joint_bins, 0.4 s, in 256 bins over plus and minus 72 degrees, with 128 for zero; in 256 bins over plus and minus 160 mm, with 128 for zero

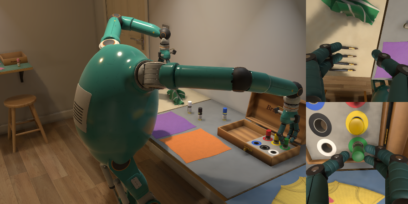R joints 85 74 -91 58 108 -71 0, 540 -513 76, 0 0 -100, 100 0 0, 28, tips 0 -23 146, 12 22 147, -12 21 147. L joints 115 86 -101 115 -75 76 -42, 423 303 202, 0 1 -100, 0 -100 -1, 56, tips 0 37 145, 12 -36 146, -12 -36 146. Torso joints 463. Base. Camera -611 -1341 796, 46 80 -37, 86 -51 -2

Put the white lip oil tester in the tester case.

137 134 125 140 127 124 136 64 128 127 128 128 130 128 128 129 128 128 128 128 128 128 128 128 112 128 128 128 128 128 128 128 128 128 127 128 128 128
